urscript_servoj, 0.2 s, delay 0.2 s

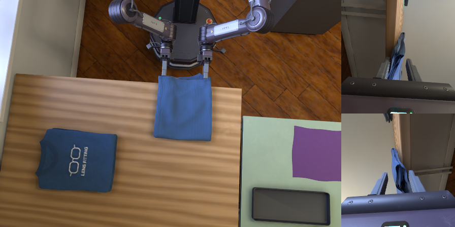R joints 87 11 -141 105 -50 -101 101, 528 -101 815, 100 0 -7, -7 0 -100, 48. L joints 87 12 -141 105 -51 -101 101, 526 107 814, 100 1 -8, 8 0 100, 36. Torso joints 650. Base. Camera 907 -52 2074, -14 0 -99, -7 100 1
servoj([1.5230, 0.1950, -2.4674, 1.8310, -0.8781, -1.7573, 1.7558]) # right
rq_move(145) # right
servoj([1.5151, 0.2171, -2.4577, 1.8407, -0.8977, -1.7665, 1.7593]) # left
rq_move(171) # left
set_torso([0.650])
set_base([0.000, 0.000, 0.0000])

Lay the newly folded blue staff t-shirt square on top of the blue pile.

rq_move(133) # right
rq_move(132) # left
